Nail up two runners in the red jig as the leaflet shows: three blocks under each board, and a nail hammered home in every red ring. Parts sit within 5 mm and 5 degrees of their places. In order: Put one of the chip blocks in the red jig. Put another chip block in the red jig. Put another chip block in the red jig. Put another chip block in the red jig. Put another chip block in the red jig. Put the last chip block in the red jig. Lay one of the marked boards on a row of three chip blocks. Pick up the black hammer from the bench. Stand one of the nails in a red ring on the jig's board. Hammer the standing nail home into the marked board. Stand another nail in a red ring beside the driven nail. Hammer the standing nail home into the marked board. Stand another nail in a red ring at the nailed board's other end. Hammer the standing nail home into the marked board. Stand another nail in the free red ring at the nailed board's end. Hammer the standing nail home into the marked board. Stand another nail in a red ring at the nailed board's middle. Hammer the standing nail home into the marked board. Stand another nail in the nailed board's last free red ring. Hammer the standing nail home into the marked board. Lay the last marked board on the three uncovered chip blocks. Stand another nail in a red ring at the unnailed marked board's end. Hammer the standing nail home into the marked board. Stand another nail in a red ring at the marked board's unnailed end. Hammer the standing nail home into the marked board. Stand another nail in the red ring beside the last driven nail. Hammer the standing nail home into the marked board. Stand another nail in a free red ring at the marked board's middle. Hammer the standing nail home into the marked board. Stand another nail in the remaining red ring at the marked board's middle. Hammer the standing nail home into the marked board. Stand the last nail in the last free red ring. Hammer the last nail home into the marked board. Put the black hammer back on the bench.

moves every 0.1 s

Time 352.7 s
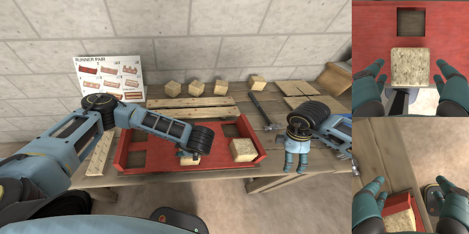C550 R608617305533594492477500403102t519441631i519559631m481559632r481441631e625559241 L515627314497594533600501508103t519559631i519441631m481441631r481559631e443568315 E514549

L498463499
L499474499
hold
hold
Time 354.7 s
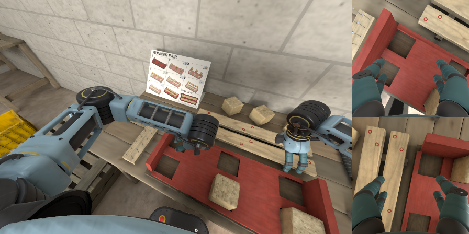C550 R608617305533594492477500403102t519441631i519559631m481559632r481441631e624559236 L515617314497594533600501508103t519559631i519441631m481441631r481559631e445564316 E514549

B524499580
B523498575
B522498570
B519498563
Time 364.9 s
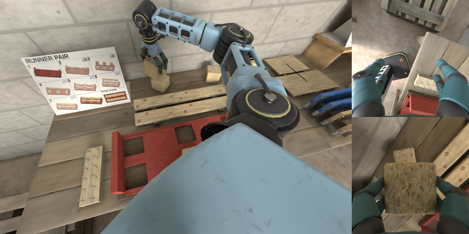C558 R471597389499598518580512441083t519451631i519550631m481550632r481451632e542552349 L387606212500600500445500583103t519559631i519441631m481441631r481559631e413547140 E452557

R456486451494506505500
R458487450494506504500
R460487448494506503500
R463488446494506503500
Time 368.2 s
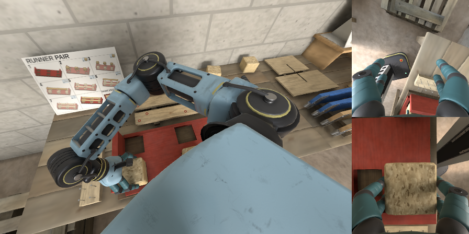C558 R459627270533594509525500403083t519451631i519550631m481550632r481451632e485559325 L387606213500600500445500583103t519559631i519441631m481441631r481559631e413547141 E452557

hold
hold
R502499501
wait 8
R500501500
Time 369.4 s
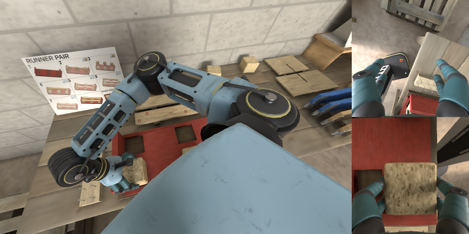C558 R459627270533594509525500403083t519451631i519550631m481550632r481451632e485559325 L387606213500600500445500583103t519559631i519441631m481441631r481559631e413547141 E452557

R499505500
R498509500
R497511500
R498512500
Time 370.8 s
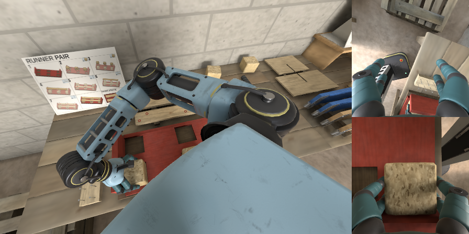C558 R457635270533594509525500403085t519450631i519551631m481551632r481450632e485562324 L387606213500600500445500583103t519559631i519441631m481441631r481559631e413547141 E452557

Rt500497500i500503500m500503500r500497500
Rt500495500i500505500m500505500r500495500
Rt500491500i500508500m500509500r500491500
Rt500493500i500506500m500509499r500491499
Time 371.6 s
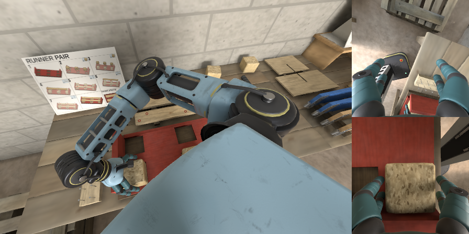C558 R457634270533594509525500403103t519441631i519560631m481564631r481437631e485562324 L387606213500600500445500583103t519559631i519441631m481441631r481559631e413547141 E452557

R501464500m500497500r500503500
R502461500m500495500r500504500
R501460500
R501463500m500497500r500502500
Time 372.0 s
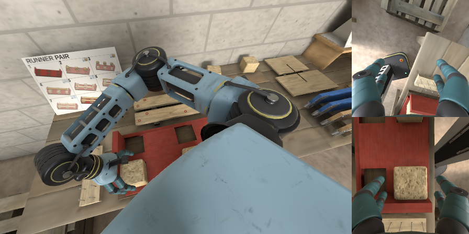C558 R457619270533594509525500403103t519441631i519560631m481560631r481440631e485556326 L387606213500600500445500583103t519559631i519441631m481441631r481559631e413547141 E452557

R501474500
R502487500
hold
hold
hold
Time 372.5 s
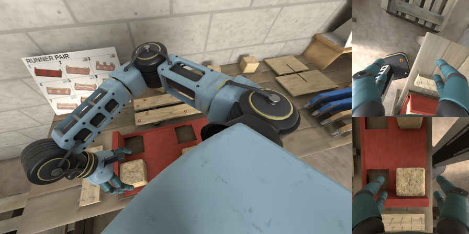C558 R457614270533594509525500403103t519441631i519560631m481559631r481441631e485553326 L387606213500600500445500583103t519559631i519441631m481441631r481559631e413547141 E452557

R503499509500502501500t500498500i500501500m500502500r500498500
R504499520500503503500
R507499537500505506500i500501500
R510499551501507508500
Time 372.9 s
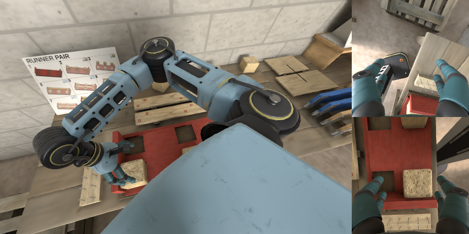C558 R458614279529595507521501402106t519439631i519561631m481561631r481439631e490552331 L387606213500600501445500583103t519559631i519441631m481441631r481559631e414547141 E452557

R512499560501509509500
R512499563501509509500
R512499564501509509500
R512499564502509509500
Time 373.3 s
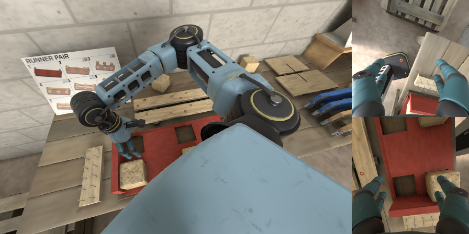C558 R461614297520598505511503401106t519439631i519561631m481561631r481439631e508550343 L387606213500600501445500583103t519559631i519441631m481441631r481559631e413547141 E452557

R512499564502509509500
R512499563502509509500
R512499564502509509500
R512499564502509509500
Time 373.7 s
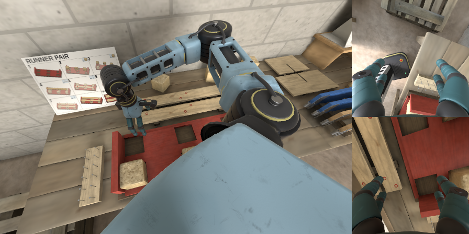C558 R464614323508600505498505400106t519439631i519561631m481561631r481439631e528549349 L387606213500600501445500583103t519559631i519441631m481441631r481559631e413547141 E452557

R512499564502509509500
R512500564502509509500
R512500564502509509500
R512500564502509509500
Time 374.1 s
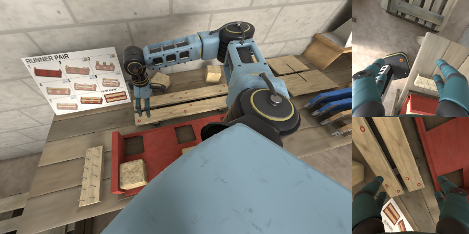C558 R468614345498600505486505401106t519439631i519561631m481561631r481439631e543550349 L386606213500600501445500583103t519559631i519441631m481441631r481559631e413547141 E452557

R511499564503510509500e525497497
R511499563503510509500
R511499563503509510500 L501500499
R511499563502509510500
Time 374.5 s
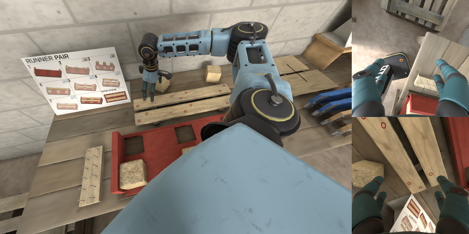C558 R471614368488599508475505403106t519439631i519561631m481561631r481439631e551549348 L386606213500600500445500583103t519559631i519441631m481441631r481559631e413547141 E452557

R511499564502509510500
R511499564502509510500
R511499564502509510500
R511500562502510509500
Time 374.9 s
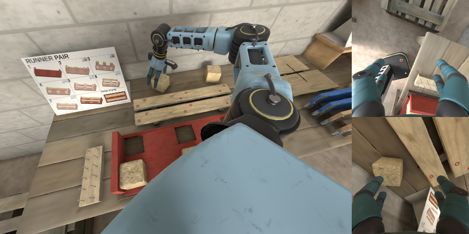C558 R474614391477597510464502407106t519439631i519561631m481561631r481439631e553550347 L386606212500600500445500583103t519559631i519441631m481441631r481559631e413547140 E452557

R510502559502509509500
R508507553502508508500
R506521538502506506500
R503531521502504504500
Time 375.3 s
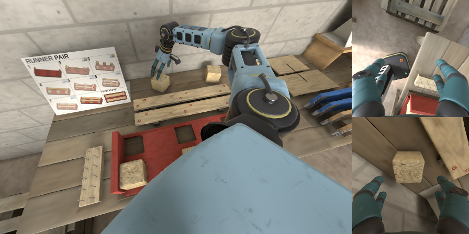C558 R476618408470595513456499410106t519439631i519561631m481561631r481439631e548553348 L387606212500600500445500583103t519559631i519441631m481441631r481559631e413547140 E452557

R501527507
R500515501
hold
hold
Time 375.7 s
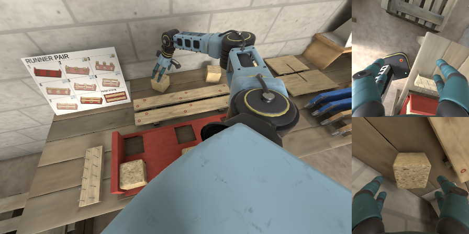C558 R477623409469594515455499411106t519439631i519561631m481561631r481439631e547555348 L387606212500600500445500583103t519559631i519441631m481441631r481559631e413547140 E452557

hold
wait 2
R499499499
R499499498
hold
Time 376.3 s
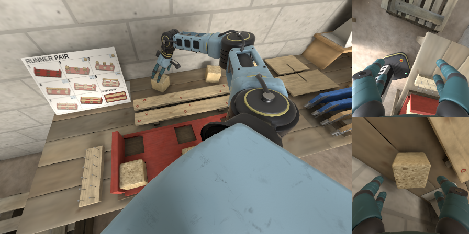C558 R476623409469594515455500411106t519439631i519561631m481561631r481439631e546555348 L387606212500600500445500583103t519559631i519441631m481441631r481559631e413547140 E452557

hold
hold
R498508499
R495517499
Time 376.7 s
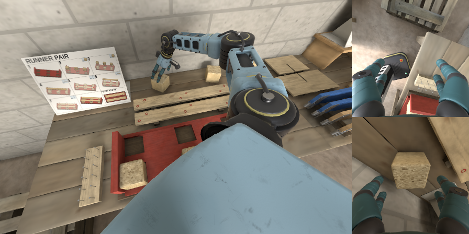C558 R475625409469594515455499411106t519439631i519561631m481561631r481439631e546556348 L386606212500600500445500583103t519559631i519441631m481441631r481559631e413547140 E452557

R495525499
R498528499
R500530499501500500500
R502529499
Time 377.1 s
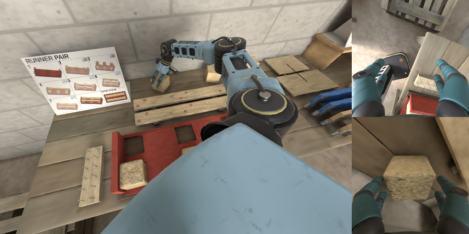C558 R474635409470594515455500411106t519439631i519561631m481561631r481439631e543559348 L387606212500600500445500583103t519559631i519441631m481441631r481559631e413547140 E452557

R502520499
R501510499
hold
Rt500505500i500495500m500494500r500506500
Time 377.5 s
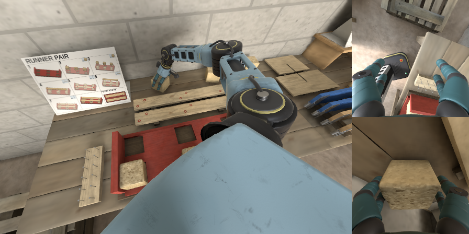C558 R475639409469594515455500411106t519439631i519561631m481561631r481439631e541562348 L387606212500600500445500583103t519559631i519441631m481441631r481559631e413547140 E452557

hold
Rt500505500i500495500m500494500r500505500
Rt500505500i500496500m500494500r500505500
Rt500505500i500496500m500494500r500505500
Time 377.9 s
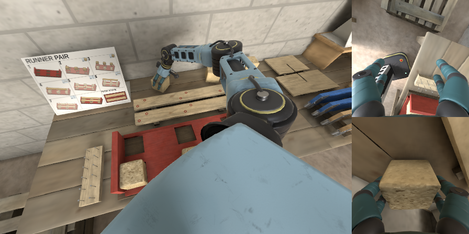C558 R475639409470594515455500411092t519446631i519554631m481553631r481446631e541562348 L387606212500600500445500583103t519559631i519441631m481441631r481559631e413547140 E452557

Rt500505500i500496500m500494500r500505500
Rt500499500i500496500m500494500r500499500
Ri500495500m500499500r500499500
hold
Rt500502500i500499500m500498500r500502500
Rt500513501i500483500m500481500r500519501
Rt500524501i500466498m500464497r500536499
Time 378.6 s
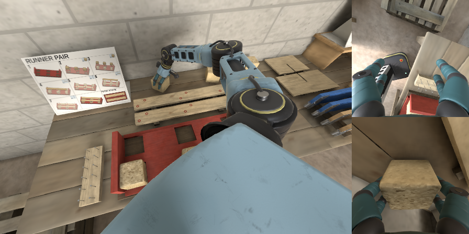C558 R474639409469594515455500411084t519449631i519549631m481549631r481449631e541562348 L387606212500600500445500583103t519559631i519441631m481441631r481559631e413547140 E452557

Rt500531498i500453492m500452491r500547493
hold
Rr500546493
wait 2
R501490499
R501479499e502488503
R500460500e508481502
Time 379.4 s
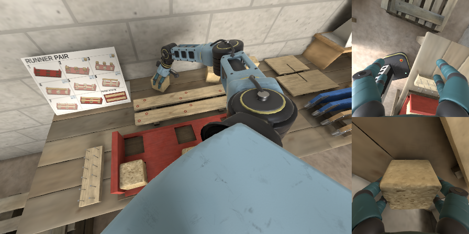C558 R475637409470594515455500411083t519450631i519549631m481549631r481449631e542560348 L387606212500600500445500583103t519559631i519441631m481441631r481559631e413547140 E452557

R501445499
R501436498
R501435497
R498444488500498500500
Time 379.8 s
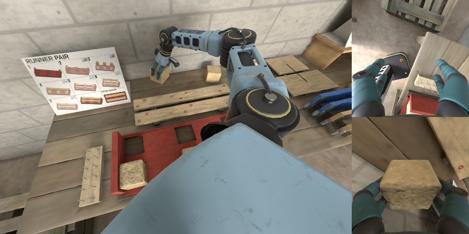C558 R475618409470594516455500411083t519450631i519549631m481549631r481449631e547553348 L387606212500600500445500583103t519559631i519441631m481441631r481559631e413547140 E452557

R495457476500495500500
R492474460500492500500
R490486447499490500500
R488494439499488500500
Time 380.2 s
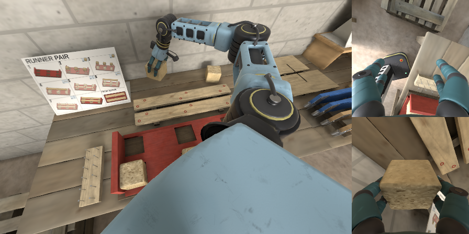C558 R472607397469594514462501408083t519450631i519549631m481549631r481449631e554550347 L387606212500600500445500583103t519559631i519441631m481441631r481559631e413547140 E452557

R487497436499487500500
R487499435499487500500
R487499435499487500500
R487499435499487500500
